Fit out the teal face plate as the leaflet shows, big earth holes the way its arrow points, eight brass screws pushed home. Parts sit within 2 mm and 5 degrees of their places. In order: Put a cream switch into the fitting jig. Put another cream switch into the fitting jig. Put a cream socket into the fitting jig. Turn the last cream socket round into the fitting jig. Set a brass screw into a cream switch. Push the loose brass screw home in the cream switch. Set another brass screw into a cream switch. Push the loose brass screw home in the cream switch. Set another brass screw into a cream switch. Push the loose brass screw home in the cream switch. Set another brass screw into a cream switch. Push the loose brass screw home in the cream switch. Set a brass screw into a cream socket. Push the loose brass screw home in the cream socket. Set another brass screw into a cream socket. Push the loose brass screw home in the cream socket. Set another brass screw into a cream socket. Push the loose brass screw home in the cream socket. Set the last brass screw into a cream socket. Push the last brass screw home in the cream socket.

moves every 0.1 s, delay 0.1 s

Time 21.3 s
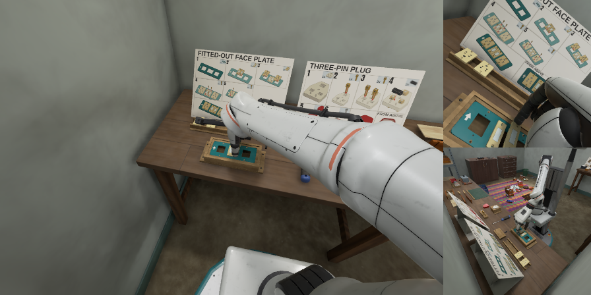C549 R517634368500600500524500597031t522531676i522603678m509564589r486560580l469560572e548531244

R499504498
R500504499
R501504500
R501504500
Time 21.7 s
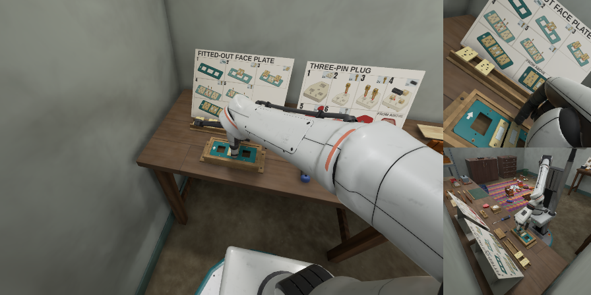C549 R516636367500600500525500597031t522531676i522603678m509564589r486560580l469560572e548531245

R501503499
R501503499
R500502500
R500502500
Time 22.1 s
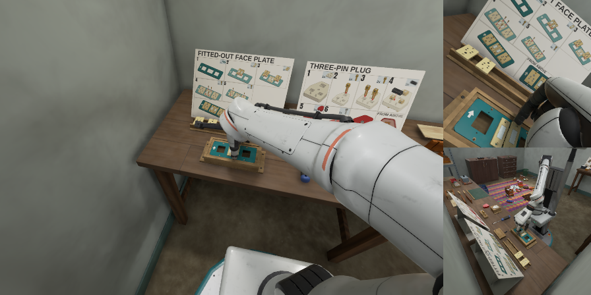C549 R516638367500600500524500597031t522531676i522603678m509564589r486560580l469560572e548531246

hold
hold
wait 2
R502499499
hold
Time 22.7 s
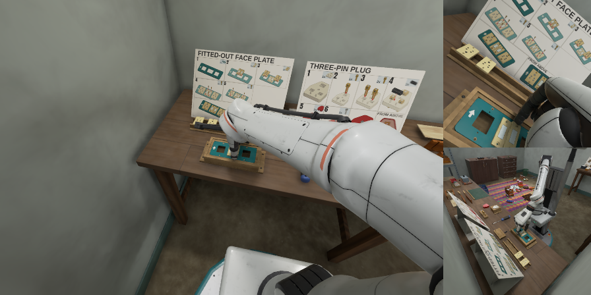C549 R516638367500600500525500597031t522531676i522603678m509564589r486560580l469560572e548531246

Rt501507499i501492499
R501500500t500502500i500497500
Rt500499500i500501500
Rt500499500i500501500
Rt500499500i500502500
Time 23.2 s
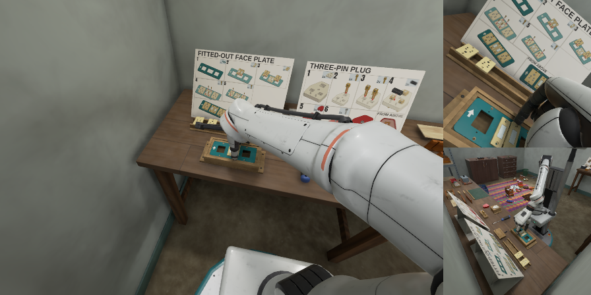C549 R517638367500600500525500597033t522530677i522604678m509564589r486560580l469560572e548531246

Rt500498500i500502500
Rt500497500i500503500
Ri500503500
Rt500496500
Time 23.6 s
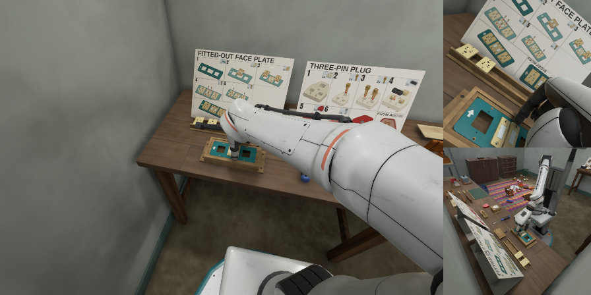C549 R517638367500600500525500597035t522529676i522607678m509564589r486560580l469560572e548531246

hold
R500499499t500496500r501500500l499500500
R500494499t500495500
R500489499t500493500i500503500m500500501l500500501
R500489499t500491500i500503500m500499507r500497504l501498505
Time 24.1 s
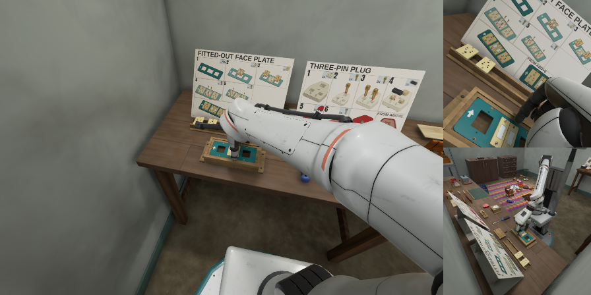C549 R517637367500600500525500597038t522527676i522608678m509564589r486560580l468560572e548531245

R500492500t500497501m500499508r499497509l502496507
Rm500500508r499498507l501498504
Rt500502500m500500508l501500502
Rm500499507r500500503l500500502
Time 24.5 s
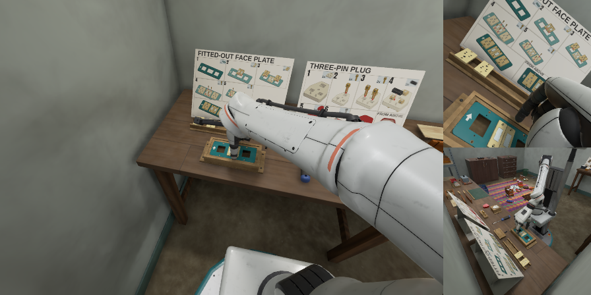C549 R516634367500600500525500597045t522520677i522611678m509563597r486557587l469556579e548531244

Rm500499505
R500499501m500499503r500500503l500500502
R496496507r500500503l501500502
R491495515r500500503l501500502
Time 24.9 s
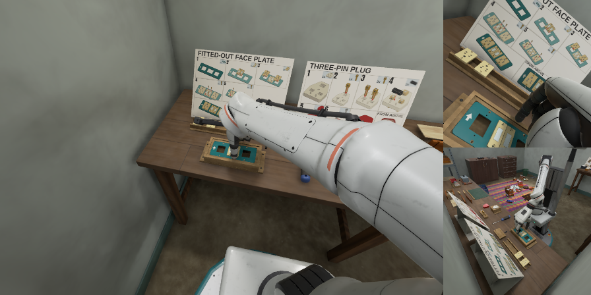C549 R516634368500600500525500597043t522522676i522611678m509562605r486557590l469556581e548531245

R486496524r500500503l501500502
R483498531l500500502
R480499536l500499502
R478499538
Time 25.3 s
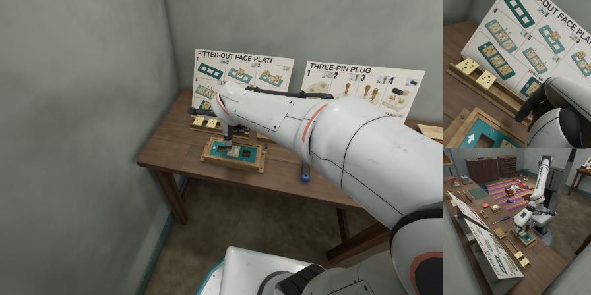C549 R511633378500600499525501597043t522522676i522611678m509562605r486557594l470556584e544531255

R478499538
R478499538l501500500
R479499538
R479498538
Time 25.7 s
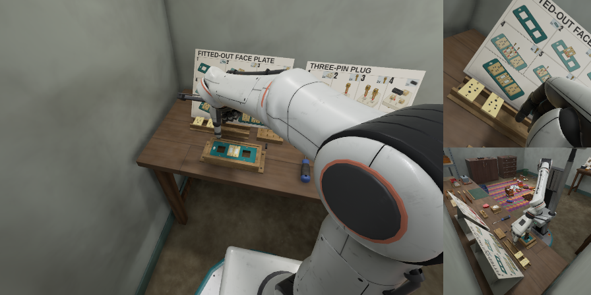C549 R500633397501600498525501597043t522522676i522611678m509562605r486557594l470555585e535535276

R482499531
R485501525
R491505516
R496507507
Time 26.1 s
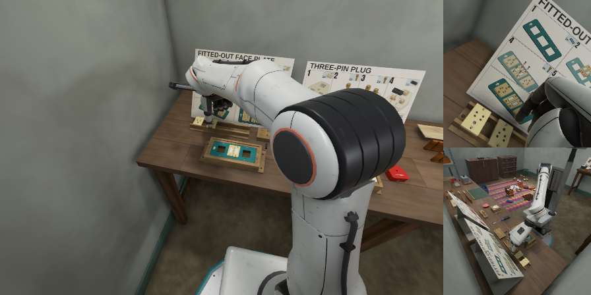C549 R486635409501600498524501597043t522522676i522611678m509562605r486557594l470555585e524541286

R499504502
hold
R501499499
hold
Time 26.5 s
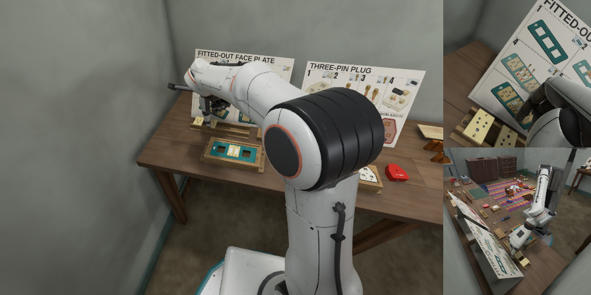C549 R485637411500600499524501597043t522522676i522611678m509562605r486557594l470555585e523542288

R501500499
R501505498
R501510498
R501511499500499500500
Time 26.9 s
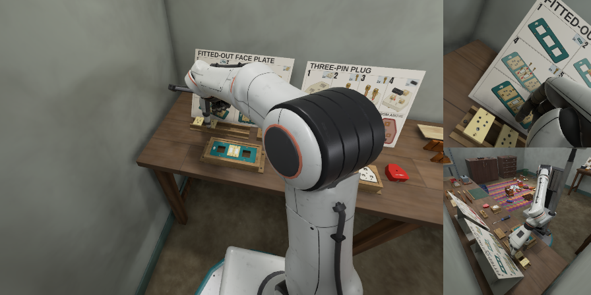C549 R485640411500600500524500597043t522522676i522611678m509562605r486557594l470555585e523542288

R501509499
R501507499
R501504499
R501501499
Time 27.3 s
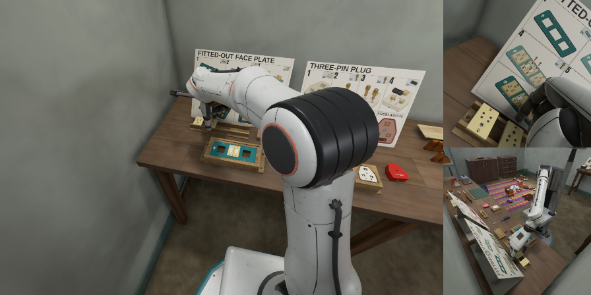C549 R485643411500600500524500597043t522522676i522611678m509562605r486557594l470555585e522543289

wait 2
Rt500503500i500497500
R500499499t500505500i500495500
Rt500505500i500495500
Rt500505500i500494500
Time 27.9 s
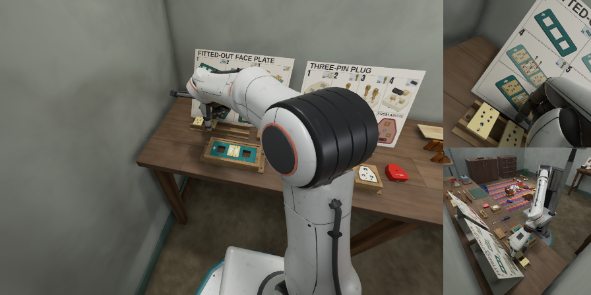C549 R485644411500600500524500597038t522525676i522608678m509562605r486557594l470555585e522543289

Rt500504500i500494500
Rt500504500i500494500
Rt499500500i500498500
Rt500504500i500495499m500500499r500500498l500500499
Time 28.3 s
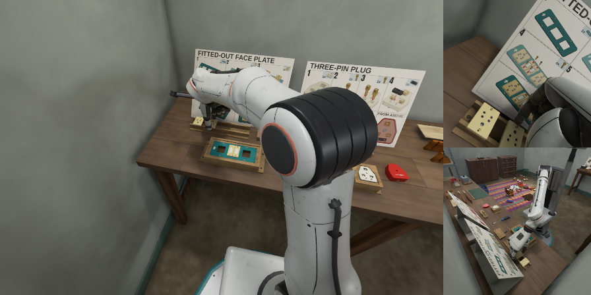C549 R485644411500600500524500597032t522528677i522603679m509562605r486557594l470555585e522543289

Rt501508499i501491498m500500495r500500496l500500496
Rt501510498i501490498r500500496l501501496
R501497499t501510498m500500495r500500496l501501496
R501490499t501512498i501490498m500500495r500500496l501501496
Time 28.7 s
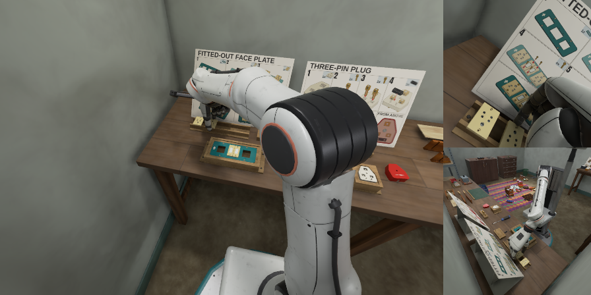C549 R485644411500600500524500597031t521529677i522601678m509562601r486557591l470556581e522543289

R501482498r500500496
R503477491m500500496r500501496l500501497
R505478483t501511498m500500496r500501496l500501497
R508485470
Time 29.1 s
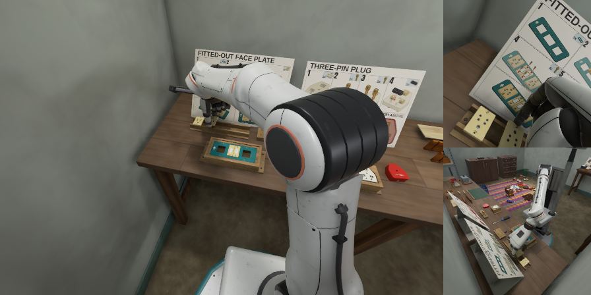C549 R485638410500600500524500597031t522529676i522601678m509562596r486557586l470557577e524541286

R511495459m500501496r500501496l500501497
R512499454
R513499453
R512500456t501510499m500501498r499502498l500501499
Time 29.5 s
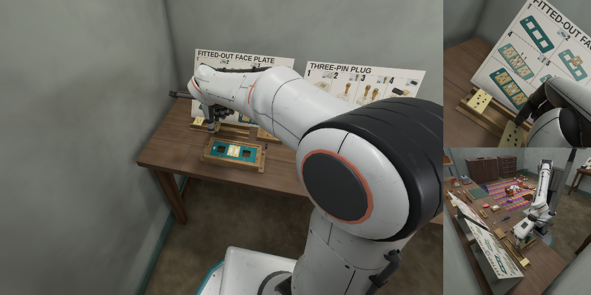C549 R490634392500600501524499597031t522529676i522601678m509563590r486558581l469559573e532534268

R511500459
R510500466
R508501473
R505503482
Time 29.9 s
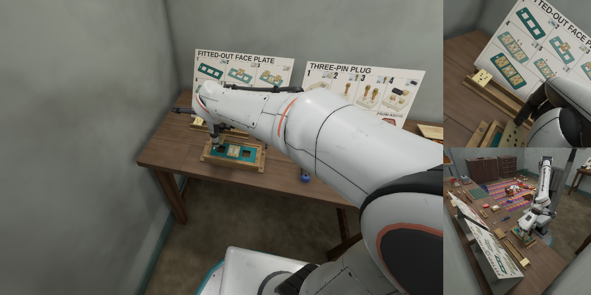C549 R500632377500600501524499597032t522529677i522601678m509564589r486560580l469560572e543531257

R503504490
R502503496
hold
hold
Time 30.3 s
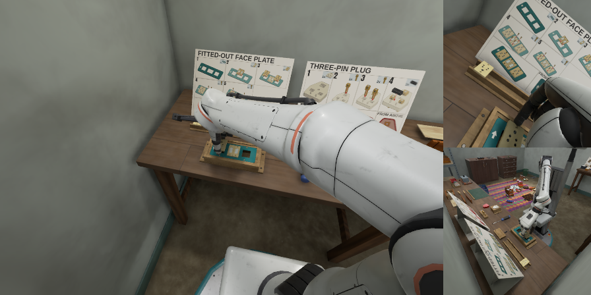C549 R502634371500600500524500597032t522529677i522601678m509564589r486560580l469560572e545531253

R501501500
R501503500
R501504500
R501503500
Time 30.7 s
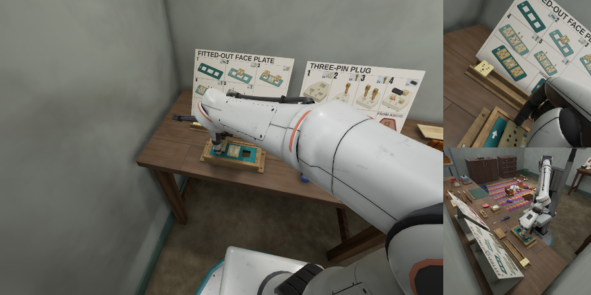C549 R502634372500600500524500597032t522529677i522601678m509564589r486560580l469560572e544531254

R501503500
R501504500
R501504499500499500500
R501503499
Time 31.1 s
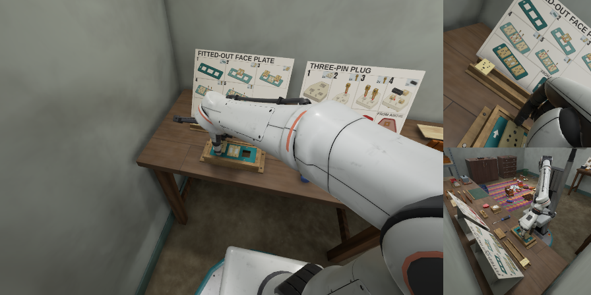C549 R502636372500600500524500597032t522529677i522601678m509564589r486560580l469560572e544531255

R500502499
R500502500
R501502500
R501502499
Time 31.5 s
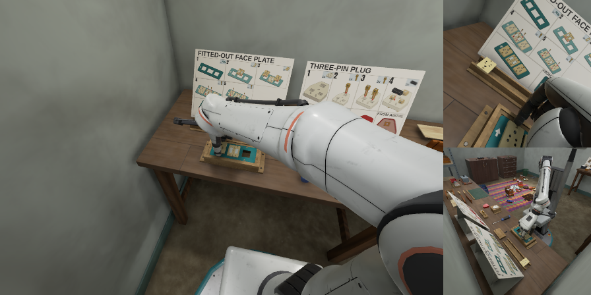C549 R502638372500600500523500597032t522529677i522601678m509564589r486560580l469560572e544531255

R501501499
R501499499
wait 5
Rt500507499i500494499
Rt500501500i500499500
Rt500499500i500501500
Rt500498500i500501500
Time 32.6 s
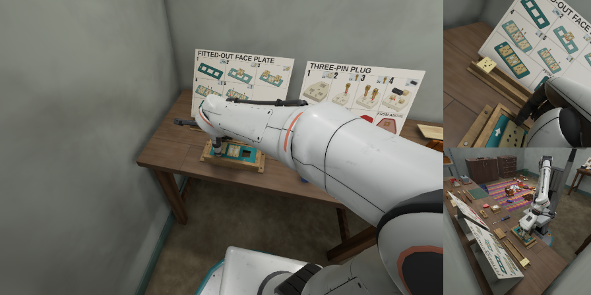C549 R502638372500600500523500597033t522529677i521602678m509564589r486560580l469560572e544531255

Rt500498500i500502500
Rt500497500i500502500
Rt500496500i500503500
hold
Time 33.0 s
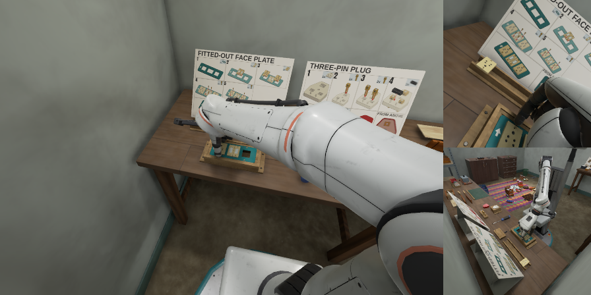C549 R502638372500600500523500597036t522527677i521604678m509564589r486560580l469560572e544531255

Rt500496500
hold
R501498499t500495500
R501492499i501501500r501500500l499500500
R499487501t500492500i500504500m500499504r501499502l499499502
R495486508t500495500i500505500m500498509r501496505l501497507
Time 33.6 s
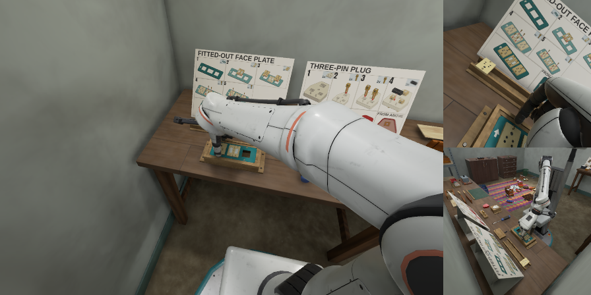C549 R502636372500600500523500597041t522522676i522606678m509564589r486560580l468560572e544531254

R491490516t500499500m500497511r500498508l501498505
R486494525t500502500m500500509r499499506l502498507
R481498532m500501507r499500504l501499506
R479499536501500500500r499500503l501498504
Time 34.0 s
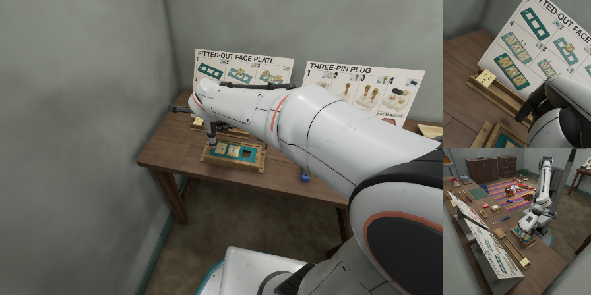C549 R495633382500600499523501597044t522521676i522611678m509562602r486557588l470556582e539532264

R478499538t500501500r500500503l500500502
R478498538m500500501r500500503l501500502
R478498538r500500503
R478498539
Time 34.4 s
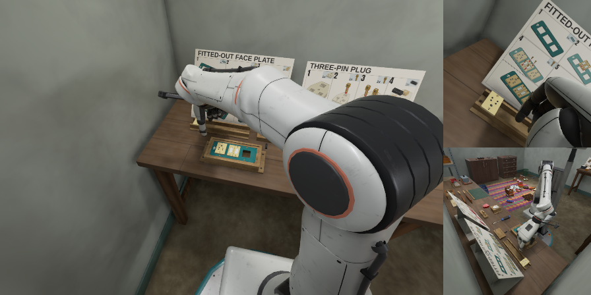C549 R486633397501600499523501597044t522521676i522611678m509562605r486557592l470556584e532535276

R480499535502501501500r500500502
R482499531
R487501523
R492505513
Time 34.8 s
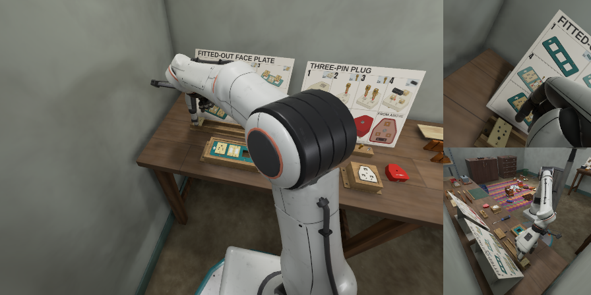C549 R471634412501600499524501597044t522521676i522611678m509562605r486557594l470556585e518544290

R497508505
hold
R501500500
hold
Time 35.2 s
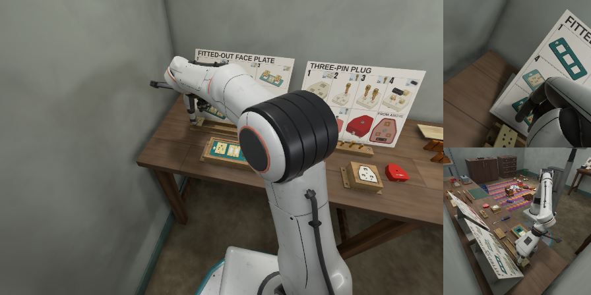C549 R470637415500600500524500597044t522521676i522611678m509562605r486557594l470556585e516547293

hold
R500505499
R500510499
R501512499
R501509499
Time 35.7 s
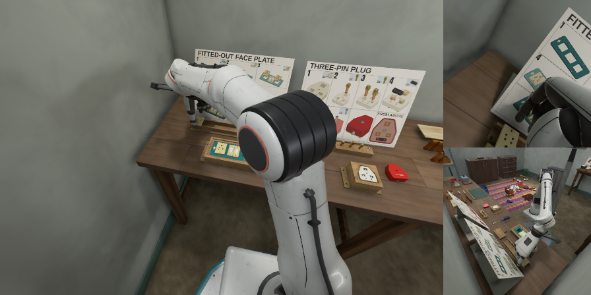C549 R470640415500600500524500597044t522521676i522611678m509562605r486557594l470556585e516547294

R501507499500500501500
R501505499t500503500i500497500
Rt500505500i500495500
Rt500505500
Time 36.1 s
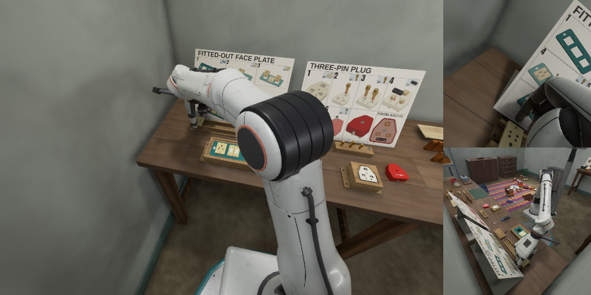C549 R470643415499600500524500597041t522523676i522609678m509562605r486557594l470556585e515548295

Rt500505500i500495500
Rt500504500i500495500
Rt500504500i500495500
Rt500504500i499500500
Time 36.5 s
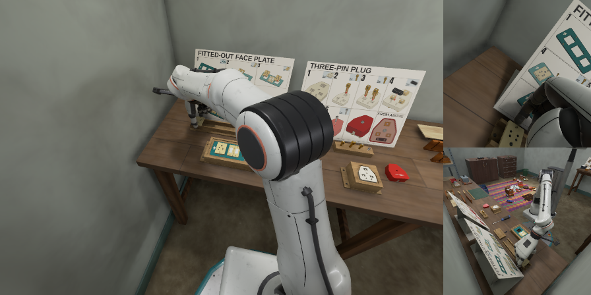C549 R470643415499600500524500597033t522529677i522603678m509562605r486557594l470556585e515548295

Rt500503500i500497500r500500499l500500499
Rt500506499i500493499m500500497r500501497l500500497
Rt500508498i501489498m500499495r500500496l501500496
R500497499r500500496l501501496
R500488498t501511498i502489498m500500495r500500496l501501496
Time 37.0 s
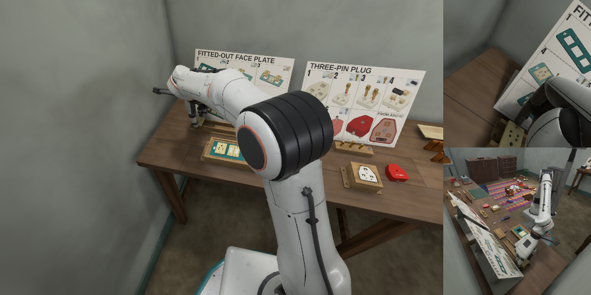C549 R470643415499600500524500597031t521530676i521602678m509561601r486557591l470556582e515548295

R501479498500501500500t501511499m500500495r500500496l501501496
R504477496500505500500m500500496r500501496l500501497
R506481494500511500500m500500496r500501496l500501497
R510488490500518500500m500500496r499501496l500501497
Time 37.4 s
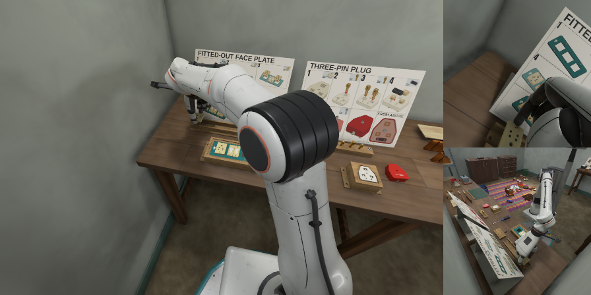C549 R470637415499600500527500596030t521530677i522602678m509561596r486557586l470557577e516546293

R513495487500523500500m500500496r499501496l500501497
R514498485499525500500m500501497l500501497
R515499485499527500500i500490498m500502498r500502498l500501498
R514500485499528499500
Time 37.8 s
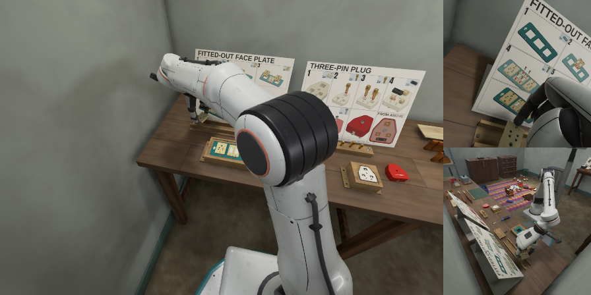C549 R476633409498600501560500580031t521530677i522602678m509562591r486558581l469559573e514547292

R514501485499528499500
R515500485499528499500m500501499r499502499
R516500485498528499500
R515500485498528500500
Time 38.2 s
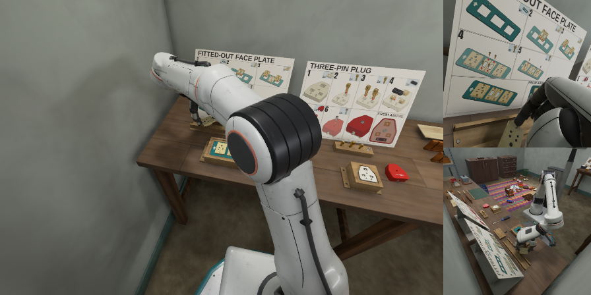C549 R482633404499600502586500552031t522530677i521602678m509564590r486560580l469559572e512549295

R515501484498528500500
R515501485498528499500
R515501485498529499500
R515501485499528500500
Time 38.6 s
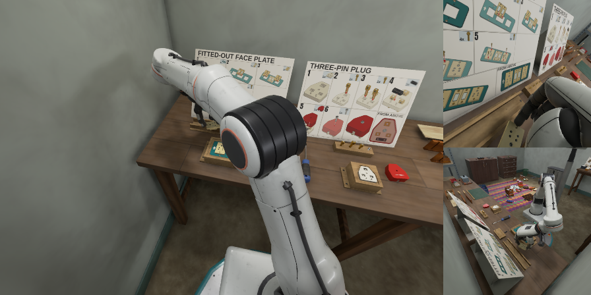C549 R488633397499600501599501512032t522530677i521602678m509564589r485561580l469559572e510553300

R516500484499528500500
R516500485498528500500
R515501485498528500500
R516501485498528500500
